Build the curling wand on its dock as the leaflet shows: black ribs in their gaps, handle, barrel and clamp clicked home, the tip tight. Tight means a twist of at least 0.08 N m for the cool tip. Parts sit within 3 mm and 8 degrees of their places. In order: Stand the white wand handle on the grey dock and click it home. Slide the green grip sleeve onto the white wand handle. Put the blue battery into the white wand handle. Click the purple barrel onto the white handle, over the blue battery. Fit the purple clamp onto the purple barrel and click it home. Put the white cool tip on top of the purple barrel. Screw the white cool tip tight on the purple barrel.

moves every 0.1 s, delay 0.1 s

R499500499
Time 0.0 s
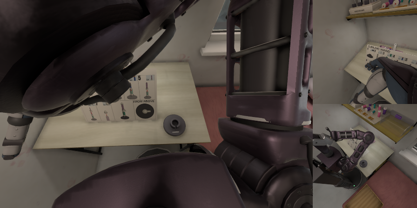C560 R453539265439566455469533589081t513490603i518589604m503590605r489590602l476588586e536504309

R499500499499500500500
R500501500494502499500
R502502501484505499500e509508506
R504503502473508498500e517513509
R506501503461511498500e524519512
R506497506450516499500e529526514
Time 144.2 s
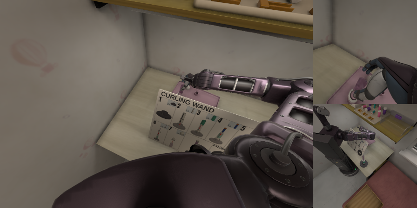C560 R540619350467594511532500595052t512507604i520571605m505572605r492535554l482533547e602561289

R499491499l500500501
R499483499500499500500l500500501
R499476500r500499501l500500501
R500476501500497498500l500500501
R500483502499494496500
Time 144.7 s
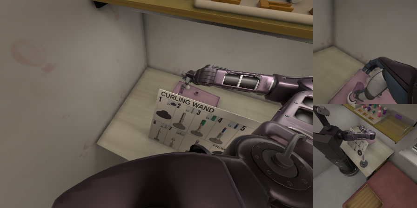C560 R540611350468594510530500595052t512507604i520571605m505572605r492534556l482533549e603558288

R499491505499488492500l501500501
R499496508499482489500
R499500509500477486500e497494506
R500502509502474484500e497493506
R500503509503473484500
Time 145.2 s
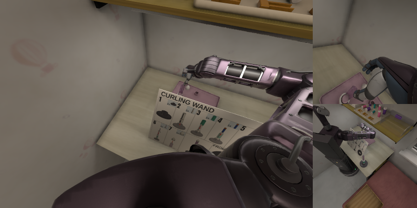C560 R540610354485599502500498600052t512507604i520571605m505572605r492533556l482533550e602555290

R500505509504472484500
R502506509505471487500
R505507509506470490500
R511507507502473497500
R517508505495479507500
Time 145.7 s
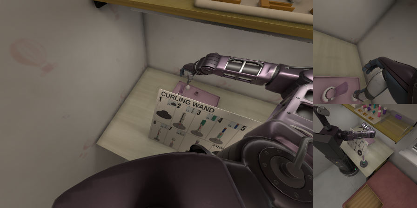C560 R542612358502600507456495590052t512507604i520571605m505572605r492533556l482533550e601555291

R521506504488488516500
R522504502484497522500
R518505498483503525500
R513509494483506525500
R506514492484506523500
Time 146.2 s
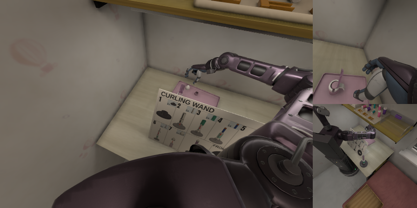C560 R551616358471595485447498585052t512507604i520571605m505572605r492533556l482533550e603555288

R498520490486505520500
R490524488490503515500
R485526487494502509500
R484522489497501505500
R489513493
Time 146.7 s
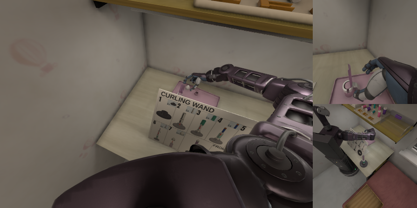C560 R548627353446579471453500588052t512507604i520571605m505572605r492533556l482533550e601564289

R494506496
hold
hold
hold
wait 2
R497502499t500503500i500498500m500499500
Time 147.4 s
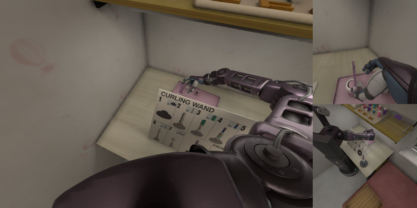C560 R546629352446579471453500588052t512507604i520571605m505572605r492533556l482533550e601565289

R494506497t501508500i499496500m500497500r500501498l500500499
R489513494t500503500i500498500m500499500r500500499l500500501
R485517492500499500500t500507500i500496500m500496500r500500499l500500499
R484519491t500499500i500499500m501498500r500500501l500500501
R485517491i499500500
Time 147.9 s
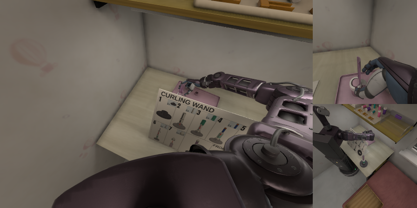C560 R541635349446579471453500588042t513513605i520567605m505568605r492534555l482533549e600569290

R489513494i500501500
R493507496
R497502499
R498500499
R499500499
R499500499
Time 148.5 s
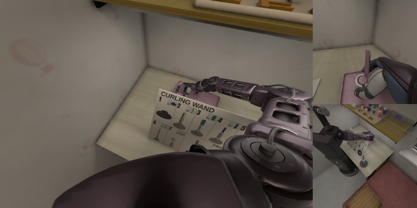C560 R538639348446579471453500588045t513511604i520568605m506568605r492534556l482533550e599571290

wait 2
Rt500505500i500495500m500495500
hold
Rt500505500i500495500m500495500
Rt500504500i500495500m500495500
Rt500504500i500495500m500495500
Rt500504500i500495500m500495500
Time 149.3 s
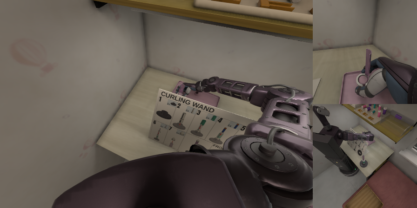C560 R538639348446579471453500588034t513516605i520562605m506563605r492534556l482533550e599571290

Rt500499500i500495500m499500500
Rt500504499i500499500m499498499
Rt501513497i499496499m499494498r500500498l500500498
Rt501522495i499493498m500490497
R499496499t501522494i499491497m500489496r500500497l501500498
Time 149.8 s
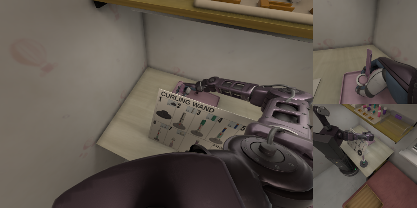C560 R538639348446579471453500588029t513518604i520558605m505560605r492534554l482533549e599571290

R499490499i499490497m500488496l501500498
R499480501r500500498
R500470503r500500498l500500498
R501461509500501501500r500500498l500500498
R503454517
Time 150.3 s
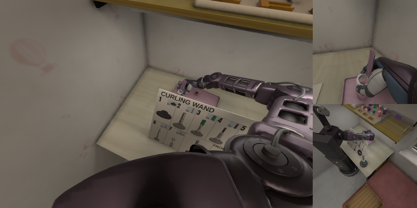C560 R539628349445579471453500588028t513518604i520558605m505560605r492534551l482533546e601565289

R504454523500501501500r500500498l500500498
R504460524500501501500
R502472518500501501500e496491508
R501484511r500501498l500501499e497492506
R500493504e499496502
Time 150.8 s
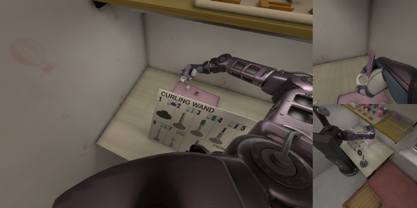C560 R540612359444578472454499589028t513518604i520558605m505560605r492534549l482533544e600560292

hold
hold
hold
R499499500r499501499l500501499
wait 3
B499500498
B497499492
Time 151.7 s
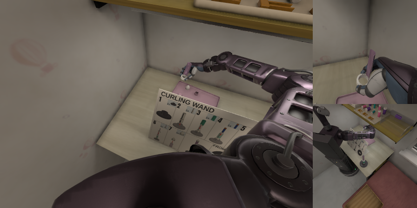C560 R540611359444578472455499589028t513518604i520558605m505560605r491535547l482535543e600560292

B495498483
B492498473
B488497464
B485497455
B483496447
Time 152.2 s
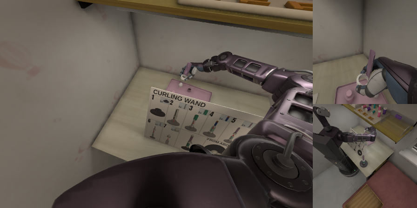C560 R541611359444578472454499589028t513518604i520558605m505560605r491535547l482535543e600560292

B480496439
B478495434
B476495427
B475495423
B473495418
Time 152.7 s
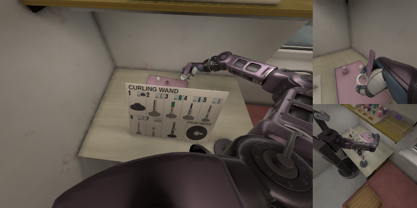C560 R540611359444578472454499589028t513518604i520558605m505560605r491535547l482535543e600560292

B472495415
B472494413
B472494413
B472495414
B471495414
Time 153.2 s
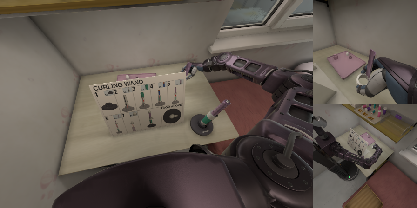C560 R540611359444578472454499589028t513518604i520558605m505560605r491535547l482535543e597560297

B473495417
B474494419
B475495424
B477495430
B479496436
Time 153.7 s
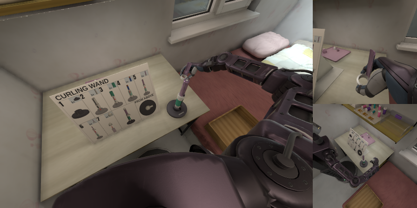C560 R540611359444578472455499589028t513518604i520558605m505560605r491535547l482535543e597560296

B482496443
R499500500 B484496451
B487497459
B489497467
B492498477
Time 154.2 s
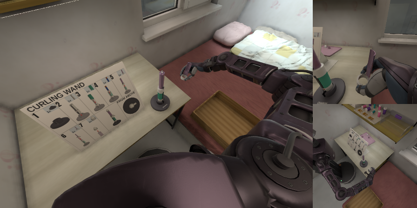C560 R540611359444578472455499589028t513518604i520558605m505560605r491535547l482535543e600560292

B496499487
hold
hold
hold
hold
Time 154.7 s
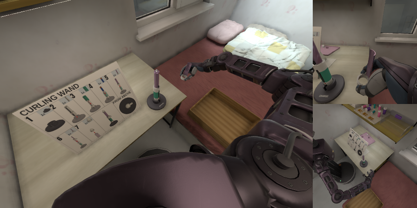C560 R541611359444578472455499589028t513518604i520558605m505560605r491535547l482535543e600560292

hold
hold
hold
R497495498500500499500
R493490496501500498500
R487481493501500497500
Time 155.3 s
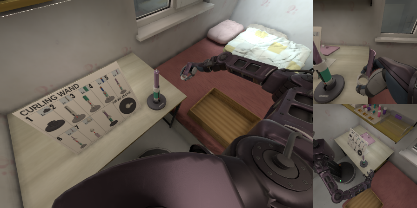C560 R540610359444578472455500589028t513518604i520558605m505560605r491535547l482535543e600559292

R482474490501500496500
R475466488501500496500
R471462485501501495500
R467459484501503496500
R466460483501504498500
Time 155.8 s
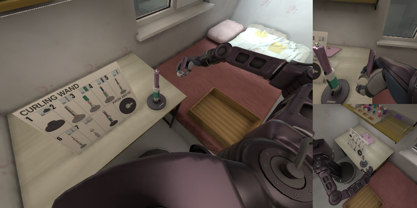C560 R531598355449582474455501589028t513518604i520558605m505560605r491535547l482535543e601553291

R464462482501505500500
R463465482500505501500e494484507
R460469481500506501500
R460476482500505501500
R463486484500504501500
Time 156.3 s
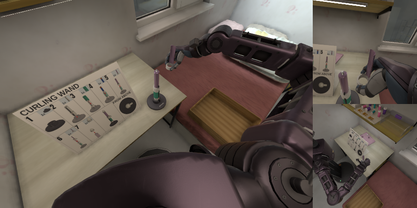C560 R512579346448583480463500593028t513518604i520558605m505560605r491535547l482535543e598544295

R470494487
R480500491
R490501495
R496501497
R498500498500501500500
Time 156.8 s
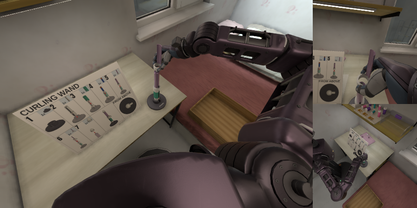C560 R501577341447583481466500594028t513518604i520558605m505560605r491535547l482535543e595543300

R498500499
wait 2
R499500499
hold
R499500499
hold
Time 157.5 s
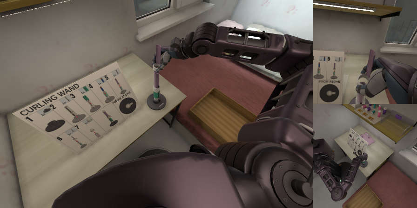C560 R501577341447583481467500594028t513518604i520558605m505560605r491535547l482535543e594543300

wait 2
R499501498
R499505498
R499508499
R499510499
R499513499
R499517499
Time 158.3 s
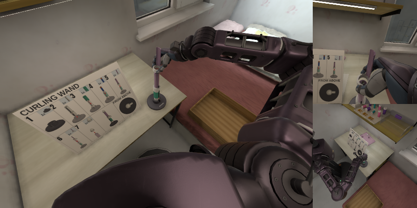C560 R501581341447583481467500594028t513518604i520558605m505560605r491535547l482535543e594545300

R499522499
R499526499e499508501
R499528499
R499527499
R499527499
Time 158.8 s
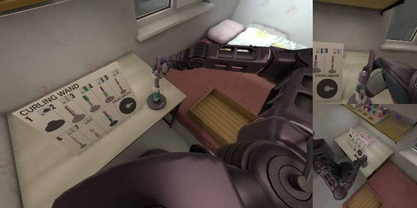C560 R501592341447583481466500594028t513518604i520558605m505560605r491535547l482535543e594549301

R499527499
R499526499
R499523499
R499517499
R499510499
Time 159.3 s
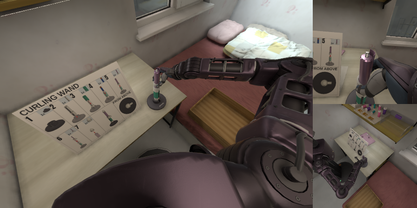C560 R501605341447583481466500594028t513518604i520558605m505560605r491535547l482535543e593555301

R499505499
hold
hold
R499500499
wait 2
Rt501511498i499495499m500494498
Rt500501500i500499500m500499500
Rt500498500i500502500m500502500
Rt500496500i500504500m500504500
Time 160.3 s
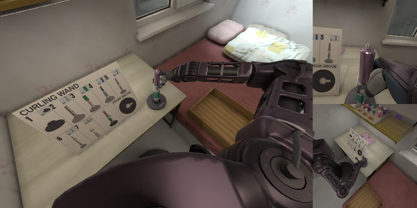C560 R501607341447583481467500594031t513517605i520559605m505561605r491535547l482535543e593556301

Rt500495500i500507500m500506500r500500501l500500501
Rr500498503l500500503
Rr500499505l500499503
Rt500499500l501498505
R500499500499500502500r500500502l500499503
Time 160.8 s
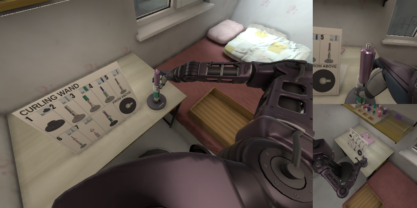C560 R501607341447583481467500594041t513512605i520566605m505567605r491534551l481535546e593556301

R501498500498500505500m500499500r500500502
R501497501498500505500l500500501
R501498500499500503500t500501500r500500502
Rl501500501
Rr500500502
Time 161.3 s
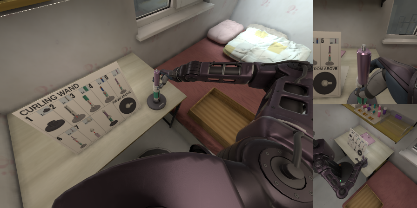C560 R501606341442579479466500594041t513513605i520566605m505566605r491534554l482534549e594556300

hold
Rt500505500i500495500m500495500l500499501
hold
Rt500505500m500495500
Rt500504500i500495500m500495500
Rt500499500i500495500m500499500
hold
Rt500506499i499499500m500496499
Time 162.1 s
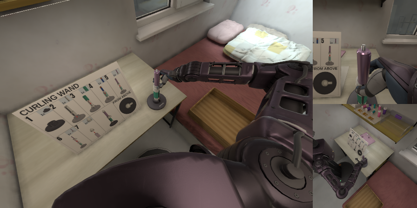C560 R501606341442579479466500594031t513516605i521559605m505561606r491534555l482533550e594556300

Rt501517496i499495498m500492497r500500498l501501498
R499500499t501521495i498492498m500490497
R499502499i499491497r500500497
R499505499t501519495i499490498m499489497l501500498
R499507499t501520495r500500498
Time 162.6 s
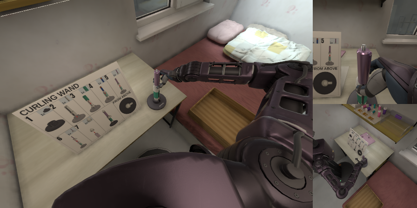C560 R501606341442579479466500594029t513518604i520559605m505560605r491534553l482534548e594556300

R499509499t501522494i498489498m499488496r500500498l500500498
R499511500t501525493i498488497m500487496r500500498l500500498
R499512500t501526491i498487496m500486495r500500498
R499513499r500500498l500500498
R499512499t500527491i498488496r500501498
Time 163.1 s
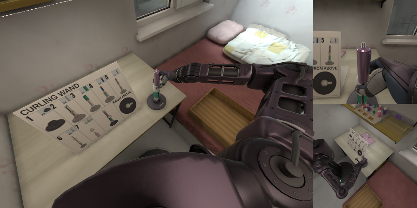C560 R501607342442579480466499594028t515518604i521558605m506559605r492534550l482533545e593558301

Rm499487496r500501498l500501498
hold
hold
hold
R500506499r500501499l500501499
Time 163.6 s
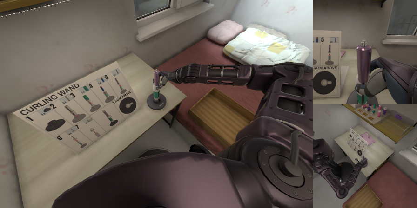C560 R501608342441579480466498594027t516519604i521558605m506559604r492535548l482534543e593558301

R500502499
R499499499e500493501
R499497499e500493501
R499497499
hold
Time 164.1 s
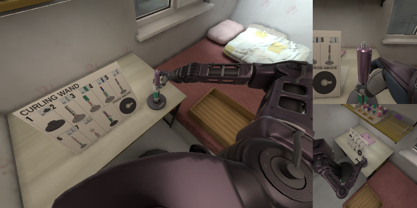C560 R501607341442579480466500594028t514519604i521558605m506560605r492536547l481535542e594556301

hold
Rt503526491i498488497r500501500
hold
hold
R499499500
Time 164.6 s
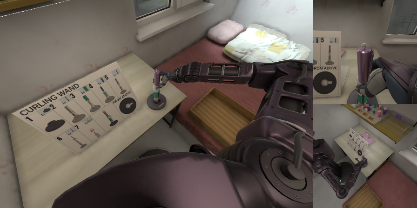C560 R501607341442579479466500594028t514519604i520558605m506560605r492536547l481535542e593556301

hold
R499498500
R499497499
hold
R500498499
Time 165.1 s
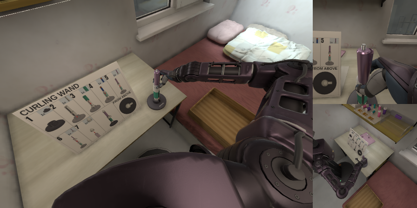C560 R501606341442579479466500594027t515519604i520558605m506559605r492536547l482535542e594555301

hold
hold
hold
R499497499502498500500
R499493499503496499500
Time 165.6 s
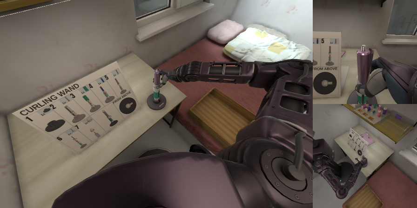C560 R501606341442579479466500594027t515519604i520558605m506559605r492536547l482535542e594555300

R499487499504495498500
R499481499504496498500
R499472498503497499500
R499465498
R499461499
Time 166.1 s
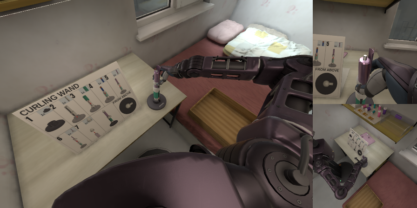C560 R501597341445581480460495592027t515519604i520558605m506559605r492536547l482535542e595550300

R499461499
R499464499
R499468498
R499478499
R499488499
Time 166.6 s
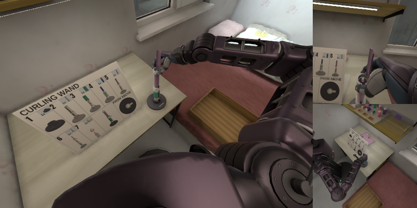C560 R501580341445581480460495592027t515519604i520558605m506560605r492536547l482535542e596544298

hold
hold
R499499499
Rt500526492m499486495
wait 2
R498500500
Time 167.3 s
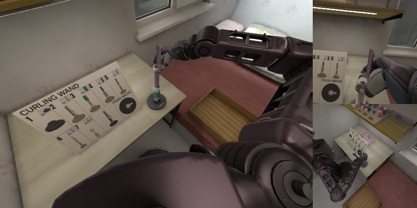C560 R501578341445581480460495592027t515519604i520558605m505560605r492536547l482535542e596543298

R498500500500501499500
R498503500
R499506499e500499500
R499510499
R499512499
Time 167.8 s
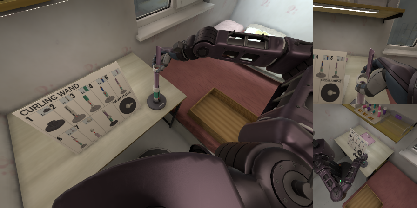C560 R501579341446582481461496592027t515519604i520558605m505560605r492536547l482535542e595543299

R499517499
R499521499
R499524499
R499526499
R499527499
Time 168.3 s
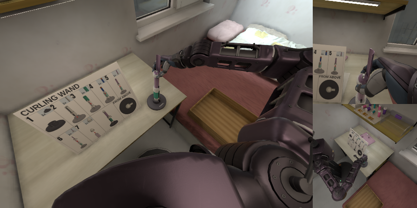C560 R501589341446582481461496592027t515519604i520558605m505560605r492536547l482535542e595548300

R499527500
R499526500
R499525500
R499522499501500499500e498507502
R499519499
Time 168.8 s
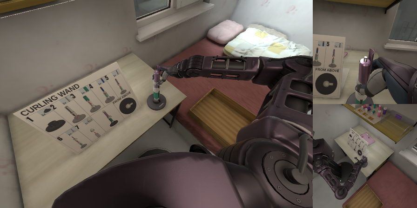C560 R501601341446582480461496592027t515519604i520558605m505560605r492536547l482535542e594553300

R499513499
R499508499
hold
R499501499
R499501499
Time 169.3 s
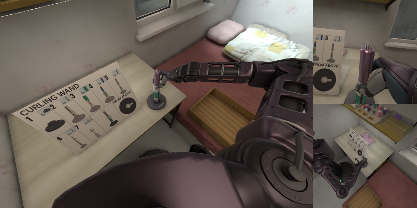C560 R501607341446582481461496592027t515519604i520558605m505559605r492536547l482535542e593555301

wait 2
Rt500520494i499491497m500489496
Rt500507499i500497499m500496499
Rt500499500i500501500m500501500
Rt500497500i500503500m500503500
Rt500495500i500505500m500505500
Rt498493500i500508500m500507500r500498502l500499503
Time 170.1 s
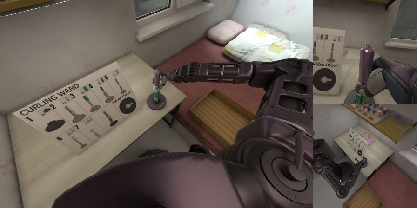C560 R501607341446582481461496592032t515516604i520561605m505562605r492536547l482535542e593555301

Rt498495500i500505500m500504500r500499503l501497503
Rt498498500r500498506l500499504
R499499500499500500500t499501500r500499504l501498503
R499499500497499500500
R499499500496497501500r500500502l501499502
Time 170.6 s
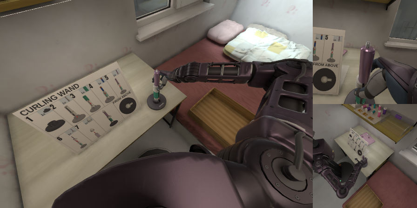C560 R501607341446582480461496592042t513512605i520566605m505567605r492534552l482533547e593555302

R499496500495496501500
R500493501494497501500r500500502
R499491501495497500500l500500501
R499493500497498500500r500500501l500500501
R499495499l500500501
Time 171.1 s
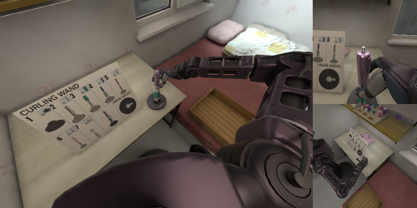C560 R501605341447579470456504590042t513512605i520566605m505567605r492534555l482532549e591550303

hold
hold
Rl500501501
R499500500
hold
hold
